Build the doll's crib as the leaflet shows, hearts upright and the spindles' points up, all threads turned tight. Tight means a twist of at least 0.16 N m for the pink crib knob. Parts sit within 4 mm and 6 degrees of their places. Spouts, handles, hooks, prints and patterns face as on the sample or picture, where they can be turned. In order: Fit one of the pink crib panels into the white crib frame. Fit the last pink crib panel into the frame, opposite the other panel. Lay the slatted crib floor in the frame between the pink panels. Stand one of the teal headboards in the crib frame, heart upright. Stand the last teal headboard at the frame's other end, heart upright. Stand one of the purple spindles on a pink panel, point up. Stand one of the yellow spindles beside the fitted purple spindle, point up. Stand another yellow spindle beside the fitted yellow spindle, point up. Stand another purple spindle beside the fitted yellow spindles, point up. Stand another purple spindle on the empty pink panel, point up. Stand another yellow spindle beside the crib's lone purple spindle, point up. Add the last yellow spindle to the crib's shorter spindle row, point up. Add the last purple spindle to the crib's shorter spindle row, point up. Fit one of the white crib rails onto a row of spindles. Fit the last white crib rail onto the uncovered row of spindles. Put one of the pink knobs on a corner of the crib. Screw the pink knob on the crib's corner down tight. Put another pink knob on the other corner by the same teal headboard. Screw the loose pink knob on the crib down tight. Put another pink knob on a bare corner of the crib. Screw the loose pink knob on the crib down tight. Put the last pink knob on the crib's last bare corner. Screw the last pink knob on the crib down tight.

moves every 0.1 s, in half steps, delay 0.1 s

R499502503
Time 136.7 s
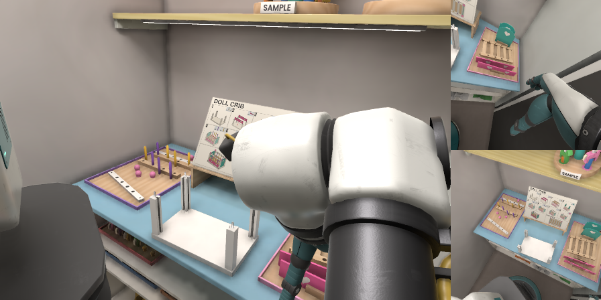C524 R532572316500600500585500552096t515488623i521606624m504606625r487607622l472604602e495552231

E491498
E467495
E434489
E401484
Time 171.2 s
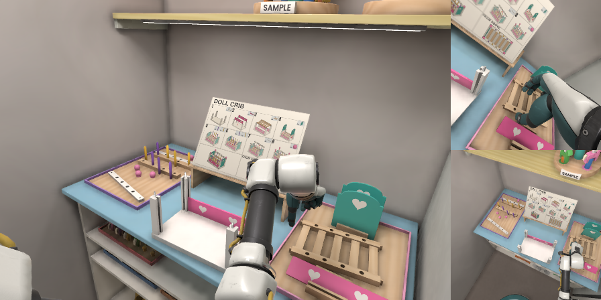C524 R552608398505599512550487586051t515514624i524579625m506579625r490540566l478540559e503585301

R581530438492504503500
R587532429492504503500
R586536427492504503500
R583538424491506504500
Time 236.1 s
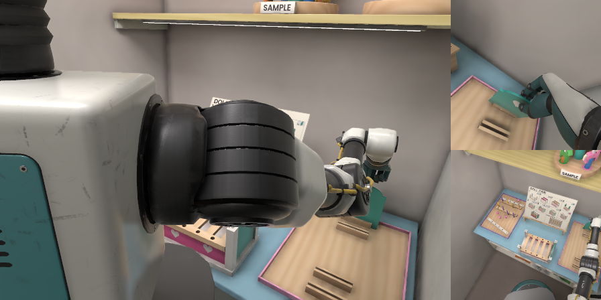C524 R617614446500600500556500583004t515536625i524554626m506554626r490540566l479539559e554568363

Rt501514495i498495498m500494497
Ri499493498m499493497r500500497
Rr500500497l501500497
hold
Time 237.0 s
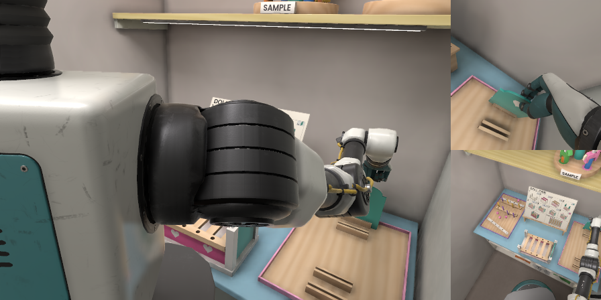C524 R617615446500600500556500583001t515538624i524554626m506554625r491540558l479539553e554568363

R499474498
R499456498
R496448497
R496454497r500502499l500501499
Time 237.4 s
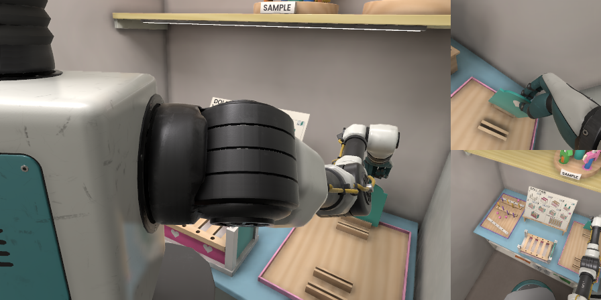C524 R617609446500600500556500583001t515538624i524554626m506554626r490541557l479540552e555567362

hold
R499492498
hold
hold
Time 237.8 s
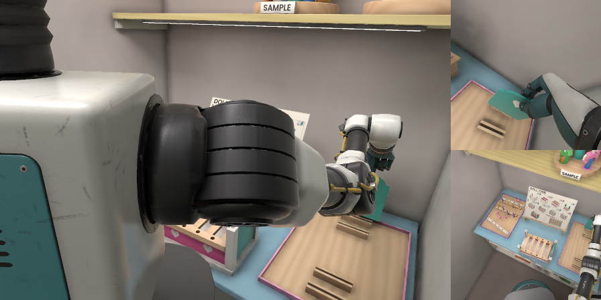C524 R617605446500600500556500583001t515538624i524554626m506554626r490542556l478541551e555567362

hold
R489476497500498500500
R478452496500494500500
R454430490500484500500
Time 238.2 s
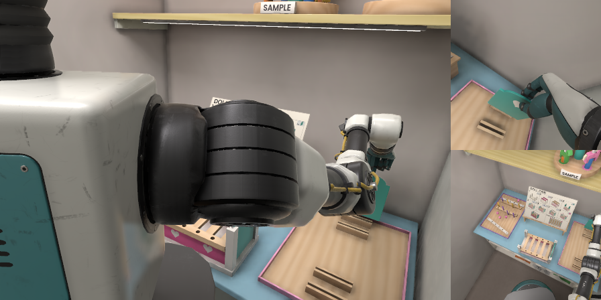C524 R616602446500600500555500583001t515538624i524554626m506554626r490542556l478541551e556567361

R432428484500474500500
R414432480500466500500
R405438478500462500500
R400446478500460500500
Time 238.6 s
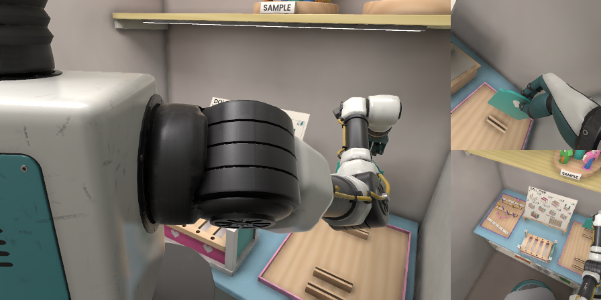C524 R603589443501600501540499592001t515538624i524554626m506554626r490542556l478541551e560571353

R397450478500460500500
R399454477500460500500
R401456476500460500500
R403456475500460500500
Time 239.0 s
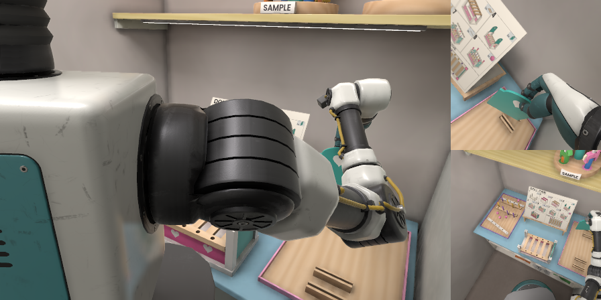C524 R584579439502600501514499599001t515538624i524554626m506554626r490542556l478541551e563572348

R404458474501460502500
R408458472501460502500
R412460472501458502500
R416462470500458500500
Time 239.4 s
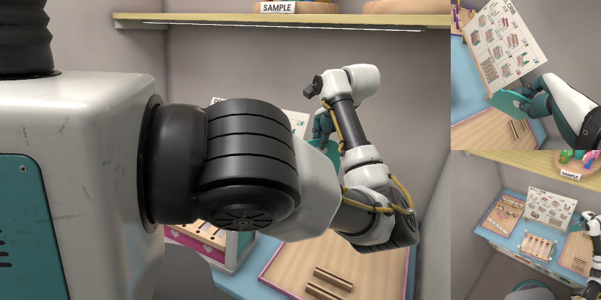C524 R566571434502600502488498599001t515538624i524554626m506554626r490542556l478541551e565571346

R420462470500460500500
R429466468498462501500
R437470466499462503500
R450478470499468503500
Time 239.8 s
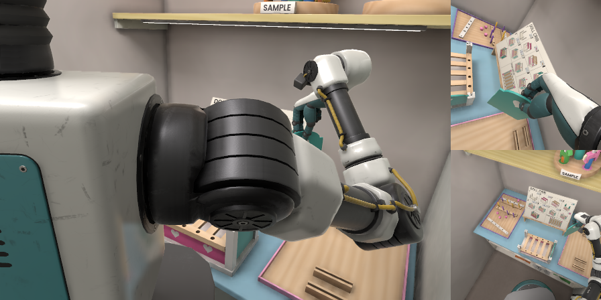C524 R551564428502600502462499593001t515538624i524554626m506554626r490542556l478541551e567569346

R465486478501476502500
R480492488
R491498496498496501500
hold
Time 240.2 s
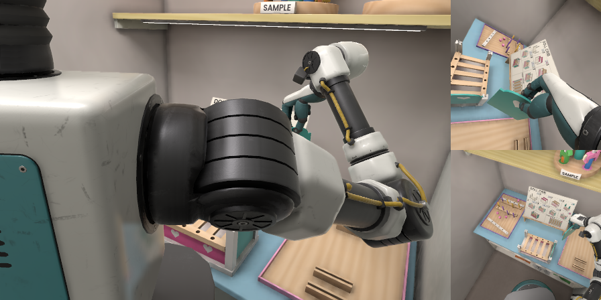C524 R546561425501600503450498586001t515538624i524554626m506554626r490542556l478541551e568567345

hold
hold
B501502499
B504508497
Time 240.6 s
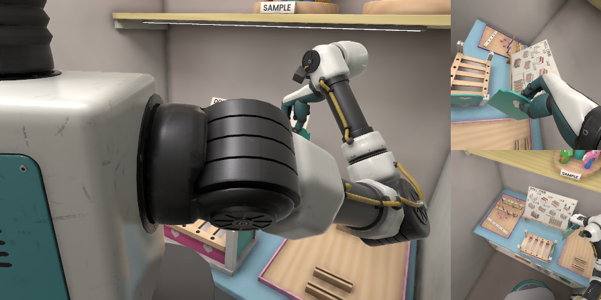C524 R546562425500600502450499586001t515538624i524554626m506554626r490542556l478541551e567568346

B508516495
B513525492
B518533489
B522541485
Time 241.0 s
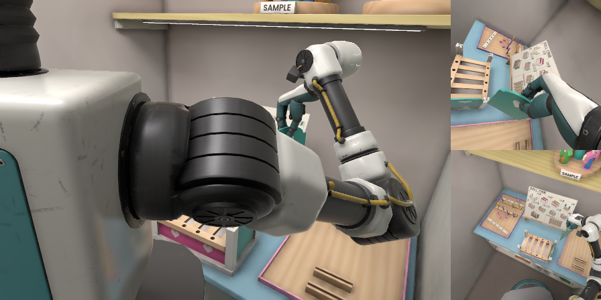C524 R540561427500600502451498587001t515538624i524554626m506554626r490542556l478541551e558568349

R497500502 B525546483
B528552481
B530556481
Ri498493497r500501499l500501500 B532559479
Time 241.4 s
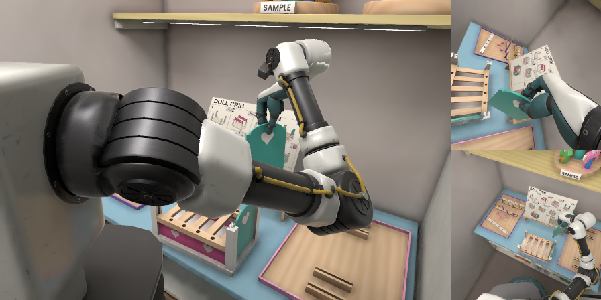C524 R526561433500600502456498590001t515538624i524554626m506554626r490542556l478541551e539567354

B534562478
B534562478
B534563478
B533561478
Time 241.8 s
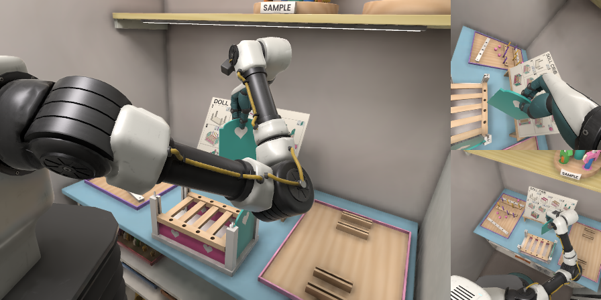C524 R508561443500600502462499592001t515538624i524554625m506553626r490543556l478542551e517567363

B531558479
B529553481
B526549483
B523542485
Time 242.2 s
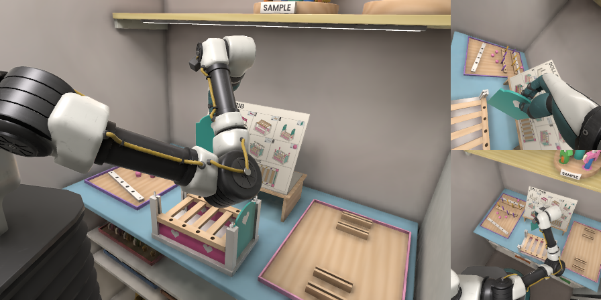C524 R492561453501600502467499594001t515538624i524554625m506553626r490543556l478542551e497567372

B519535488
B515528490
B510520493
B505511496
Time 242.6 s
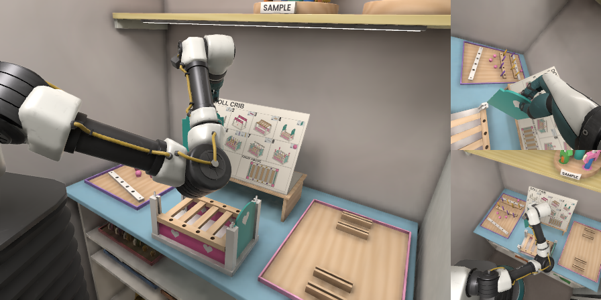C524 R483561460501600501470499596001t515538624i524554625m506553626r490543556l478542551e486567378

hold
hold
hold
hold
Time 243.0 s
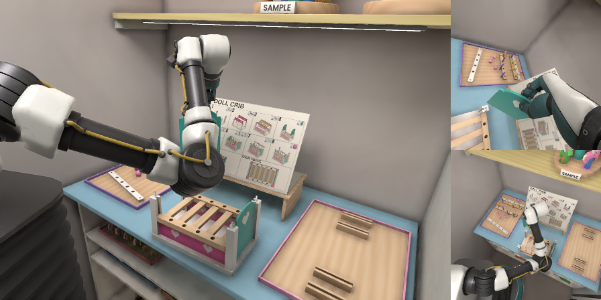C524 R483561460500600502471499596001t515538624i524554625m506553626r490543556l478542551e486567378

hold
hold
hold
R485496492500490500500
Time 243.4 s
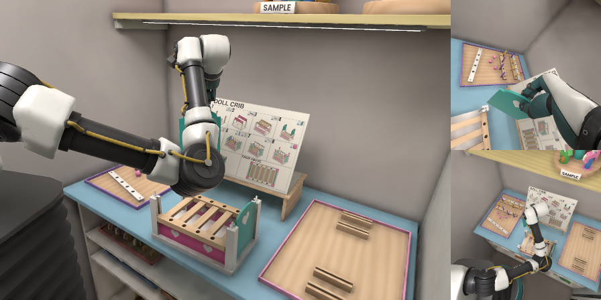C524 R482561460501600502471499596001t515538624i524554625m506553626r490543556l478542551e486567378

R471490483500480500500
R459486475500470500500
R454486469500464500500
R453490462500458500500
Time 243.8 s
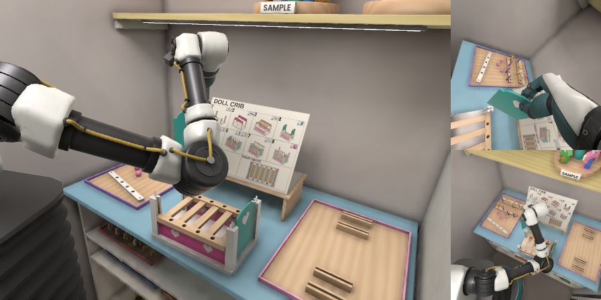C524 R476559456500600502454499589001t515538624i524554625m506553626r490543556l478542551e488564375

R456494459498458501500
R459498456497458500500
R462504456497458500500
R465514454498458501500
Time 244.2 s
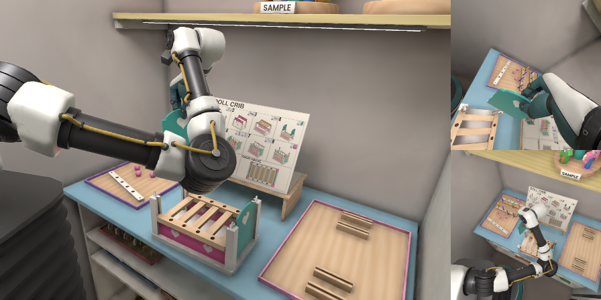C524 R468558447501600501431500573001t515538624i524554625m506553626r490543556l478542551e492558368

R466526452498460501500
R472538458498466501500
R475546469500474500500
R484544482500482500500
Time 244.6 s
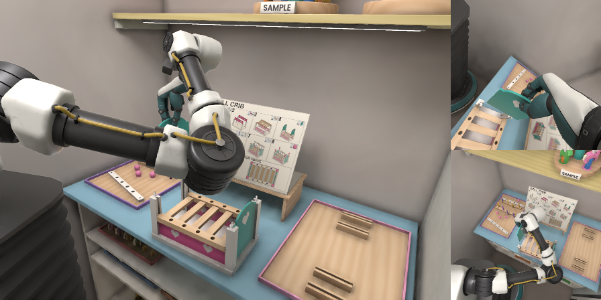C524 R463565439500600500416500554001t515538624i524554625m506553626r490543556l478542551e495551358

R491536489
R495530497
R496526498500498500500
R497516500
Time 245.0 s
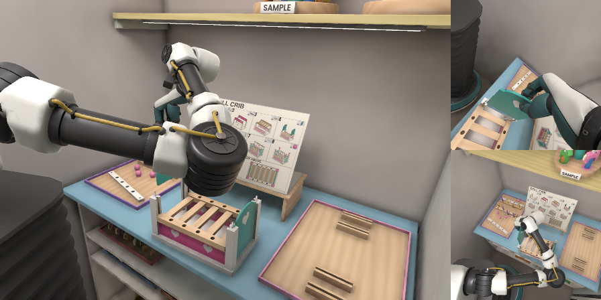C524 R462571438500600500414500551001t515538624i524554625m506553626r490543556l478542551e495549354

hold
hold
hold
hold
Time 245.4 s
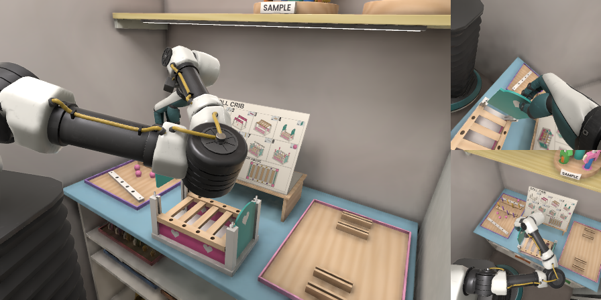C524 R462572438500600500414500550001t515538624i524554625m506553626r490543556l478542551e495550354

hold
hold
R497506500504500505500
R497512503507500508500
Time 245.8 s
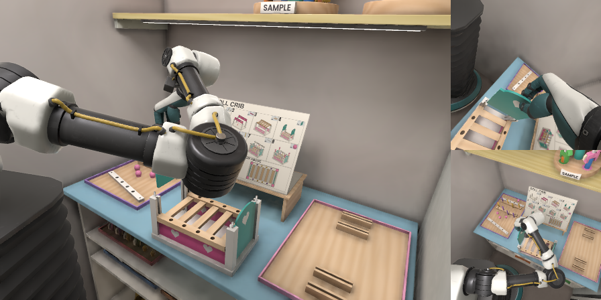C524 R461572438499600501413499550001t515538624i524554625m506553626r490543556l478542551e495548353

R498518501507500508500
R498520501
R498524501
R498524501501498502500
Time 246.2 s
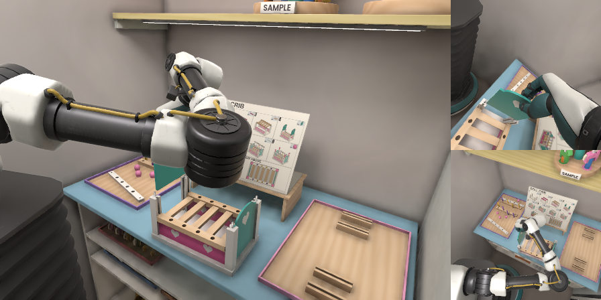C524 R461576438496600504414494550001t515538624i524554625m506553626r490543556l478542551e496542349

R497516500
R497506500
hold
hold
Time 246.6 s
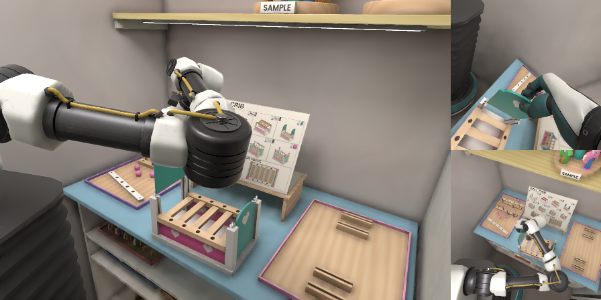C524 R461578438495600504413493549001t515538624i524554625m506553626r490543556l478542551e496542349

hold
Rt501512496i499494498m500492496
hold
hold
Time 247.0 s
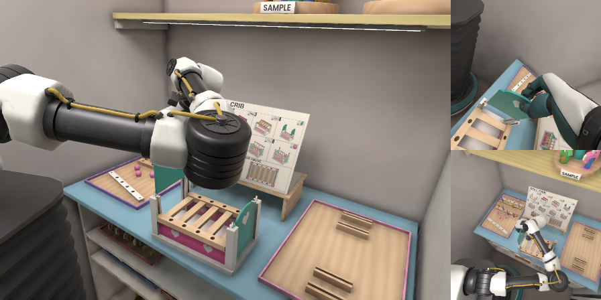C524 R461578438495600504413493549001t515538624i524554626m507553626r490543556l478542551e496542349

R498504501
hold
R498506501
hold
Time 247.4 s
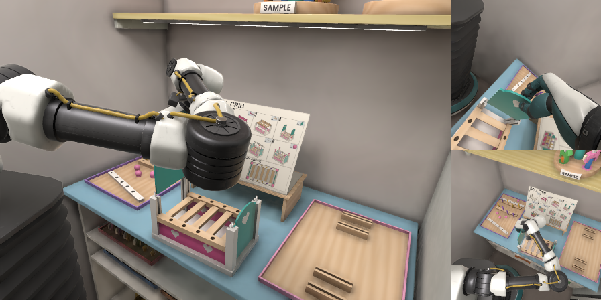C524 R461578438495600504413493549001t516538624i524554626m507553626r490543556l478542551e496543349

R498506501
R497508500
R497508500
R497508500
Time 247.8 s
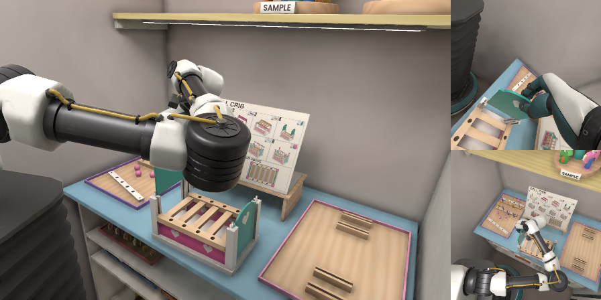C524 R461579438495600504413493549001t516538624i524554626m507553626r490543556l478542551e496543349

R498510501
R498510501
hold
hold
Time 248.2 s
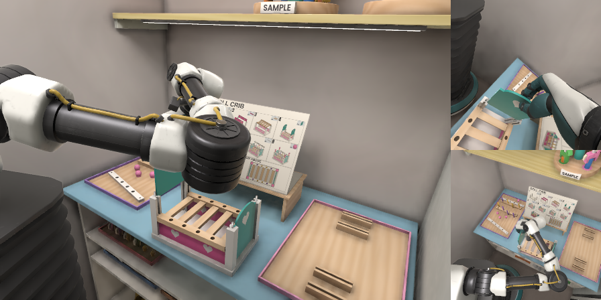C524 R462581438495600504413493549001t516538624i524554626m507553626r490543556l478542551e496544349

R497502500
hold
hold
hold
R498516501
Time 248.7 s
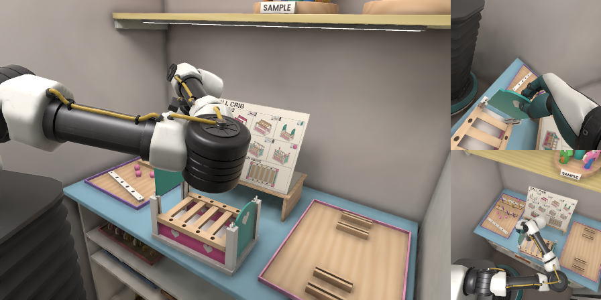C524 R462581438495600504413493549001t516538624i524554626m507553626r490543556l478542551e496544348

R498532501
R498550501
R498560501
R497568500
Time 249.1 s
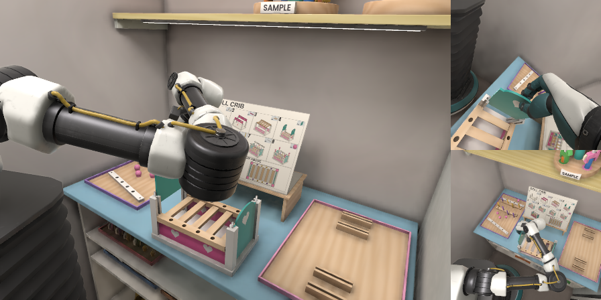C524 R462589438495600504413493549001t516538624i524554626m507553626r490543556l478542551e495550348

R497570500
R497570500
R497568500
R498560501
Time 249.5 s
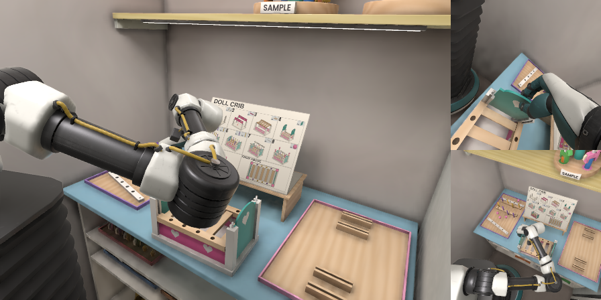C524 R462603438495600504413493549001t516538624i524554626m507553626r490543556l478542551e490563348

R498552501
R498538501
R497526500
hold
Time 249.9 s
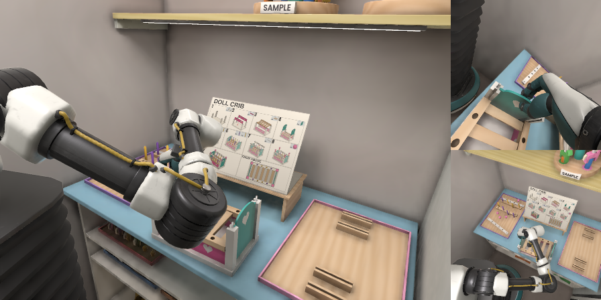C524 R462611438495600504413493549001t516537624i524554626m507553626r490543556l478542551e486571348

hold
Rt502512496
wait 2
Rt501506498i499497499m499496498
Rt499500500i500499500m500499500
Rt500498500i500502500m500502500
R500502500t500496500i500504500m500504500
Rt500490500i501513500m500513499r500499502l500499501
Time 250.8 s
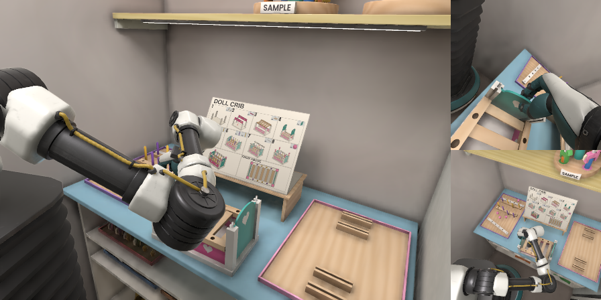C524 R462611438495600504413493549006t516535624i524555626m507555626r490543556l478542551e486571348

Rt500483499i500518499m500519499r500496503l501497503
Rt499488500i499514500m500515500r500499505l500499504
Rr500499504l501499503
Rt500499500m499501500r500501505l500501504
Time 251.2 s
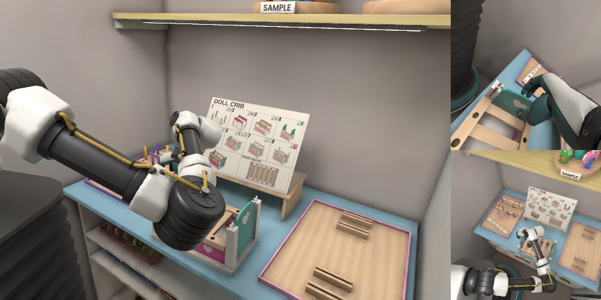C524 R462611438495600504413493549037t515521624i524572625m507573625r490541560l478540554e486571348

Rr500499505l501499505
Rr500499505
Rr500500502
Rr500500501
